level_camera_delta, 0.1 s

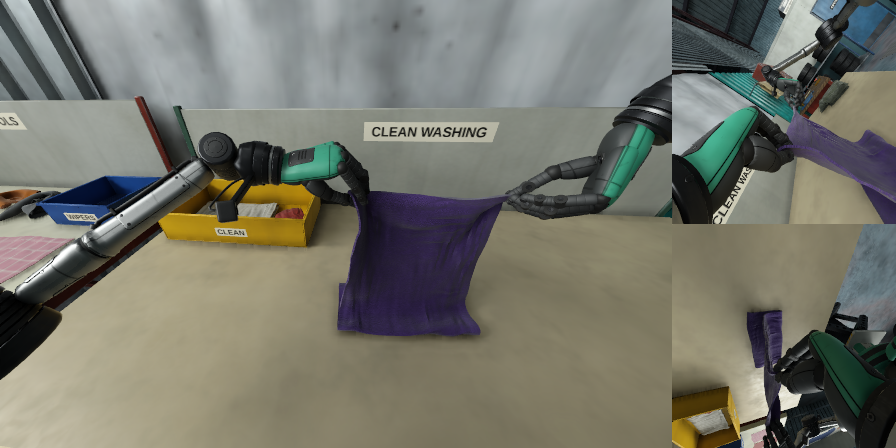R 292 174 325, -77 47 43, 18 80 -57, 0, tips 14 41 124, 23 50 126, 3 50 126, -13 47 122, -28 49 110. L 36 183 345, 66 71 24, -75 63 22, 0, tips 14 -36 125, 19 -53 126, 4 -50 126, -13 -47 122, -28 -49 110. Base. Head 6 24. Camera 1268, -1 56 83, 100 2 0

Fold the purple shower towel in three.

R498484481503496501500t503521491i497486494m501495498r500500500l500501500 L497485481505507498499t503476490i500514494m500507496r500500500l500500500 B500500500
